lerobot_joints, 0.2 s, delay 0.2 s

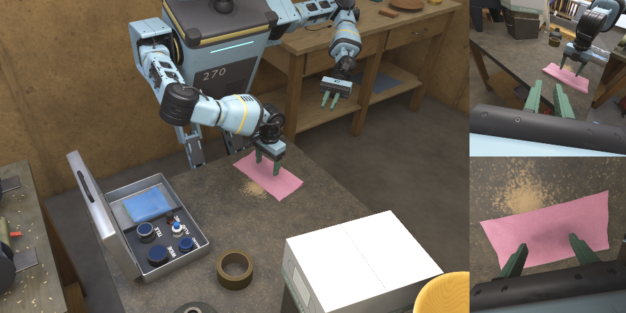R joints 114 14 -111 99 87 -69 166, 433 -22 42, -1 0 -100, -98 -18 1, 76. L joints 76 96 -84 131 1 17 -116, 389 268 170, 52 -79 -32, -84 -55 0, 22. Torso joints 436. Base. Camera 1237 -621 930, -66 38 -65, 50 86 0
{"right_j1.pos": 113.6, "right_j2.pos": 13.8, "right_j3.pos": -111.2, "right_j4.pos": 99.2, "right_j5.pos": 87.1, "right_j6.pos": -69.3, "right_j7.pos": 165.5, "right_grip.pos": 69, "left_j1.pos": 75.8, "left_j2.pos": 96.0, "left_j3.pos": -83.6, "left_j4.pos": 131.4, "left_j5.pos": 1.0, "left_j6.pos": 17.0, "left_j7.pos": -116.4, "left_grip.pos": 20, "t1.pos": 435.9, "forward.pos": 0.0, "left.pos": 0.0, "turn_left.pos": 0.0}

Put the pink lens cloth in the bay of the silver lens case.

{"right_j1.pos": 112.5, "right_j2.pos": 13.1, "right_j3.pos": -111.6, "right_j4.pos": 97.9, "right_j5.pos": 86.4, "right_j6.pos": -68.8, "right_j7.pos": 165.3, "right_grip.pos": 69, "left_j1.pos": 75.8, "left_j2.pos": 96.0, "left_j3.pos": -83.6, "left_j4.pos": 131.4, "left_j5.pos": 1.0, "left_j6.pos": 17.0, "left_j7.pos": -116.4, "left_grip.pos": 20, "t1.pos": 435.8, "forward.pos": 0.0, "left.pos": 0.1, "turn_left.pos": 0.0}
